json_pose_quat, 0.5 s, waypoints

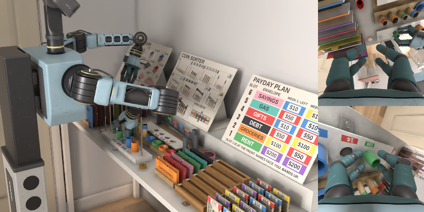R 353 107 50, -12 56 -82, -35 75 56, 31, tips 19 -25 131, 19 22 131, -19 23 131, -19 -22 131. L 478 286 225, -42 -10 -90, -17 -97 19, 21, tips 19 18 131, 19 -19 131, -19 -19 131, -19 19 131. Base. Camera -395 -1441 788, 49 80 -34, 85 -52 0
{"right": {"position": [0.353, 0.107, 0.050], "rotation": [0.007, 0.187, -0.936, -0.299], "gripper": 0.031, "thumb": [0.019, -0.025, 0.131], "index": [0.019, 0.022, 0.131], "middle": [-0.019, 0.023, 0.131], "ring": [-0.019, -0.022, 0.131]}, "left": {"position": [0.478, 0.286, 0.225], "rotation": [0.076, 0.970, -0.103, -0.207], "gripper": 0.021, "thumb": [0.019, 0.018, 0.131], "index": [0.019, -0.019, 0.131], "middle": [-0.019, -0.019, 0.131], "ring": [-0.019, 0.019, 0.131]}, "base": [0.000, 0.000, 0.000]}

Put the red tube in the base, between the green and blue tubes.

{"right": {"position": [0.357, 0.090, 0.108], "rotation": [0.012, 0.226, -0.924, -0.308], "gripper": 0.059, "thumb": [0.019, -0.039, 0.131], "index": [0.019, 0.038, 0.131], "middle": [-0.019, 0.038, 0.131], "ring": [-0.019, -0.038, 0.131]}, "left": {"position": [0.509, 0.283, 0.193], "rotation": [0.043, 0.867, -0.483, -0.112], "index": [0.019, -0.018, 0.131], "middle": [-0.019, -0.018, 0.131], "ring": [-0.019, 0.018, 0.131]}}
